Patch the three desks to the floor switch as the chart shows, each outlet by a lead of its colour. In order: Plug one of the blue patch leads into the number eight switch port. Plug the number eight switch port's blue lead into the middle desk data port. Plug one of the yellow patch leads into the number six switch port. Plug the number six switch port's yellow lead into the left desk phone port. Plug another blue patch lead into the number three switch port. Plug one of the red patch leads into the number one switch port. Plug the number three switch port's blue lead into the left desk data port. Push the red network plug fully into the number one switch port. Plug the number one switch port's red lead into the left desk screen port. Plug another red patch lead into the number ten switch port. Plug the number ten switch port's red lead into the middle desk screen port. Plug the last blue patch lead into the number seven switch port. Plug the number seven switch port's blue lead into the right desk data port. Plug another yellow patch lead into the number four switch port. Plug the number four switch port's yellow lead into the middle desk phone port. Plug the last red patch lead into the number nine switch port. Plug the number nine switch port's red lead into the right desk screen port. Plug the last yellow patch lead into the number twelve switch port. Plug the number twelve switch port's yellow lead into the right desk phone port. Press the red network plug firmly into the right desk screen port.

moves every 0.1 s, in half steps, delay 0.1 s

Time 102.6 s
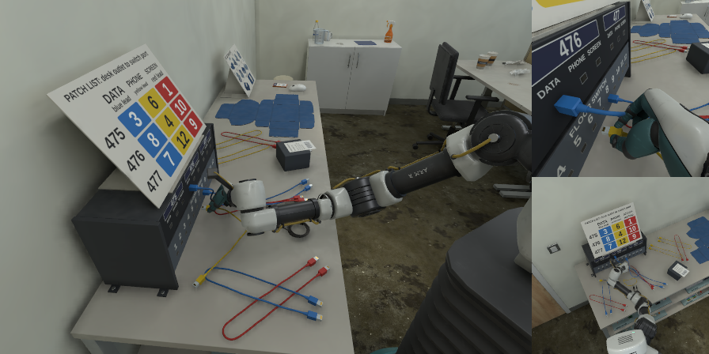C535 R458649421436576506508500600002t514534624i516558626m507545563r490543556l478542551e565627404

R487494498505508496500
R489496499
R492496500
R494496500
R496496499
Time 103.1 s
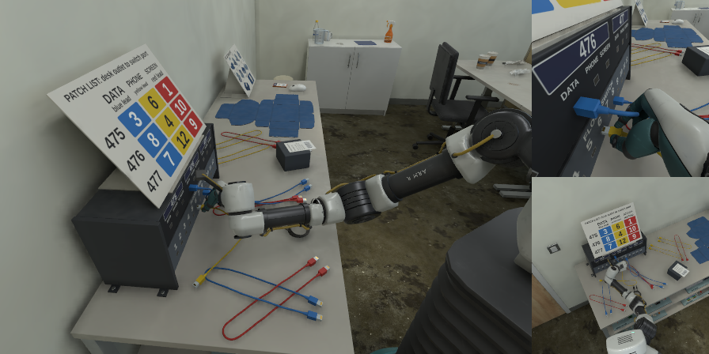C535 R454649421438578511513497599002t514534624i516558626m507545563r490543556l478542551e560625397

hold
hold
Rt503515495i503485494
Rt503518494i503482493
Rt503520493i503480492
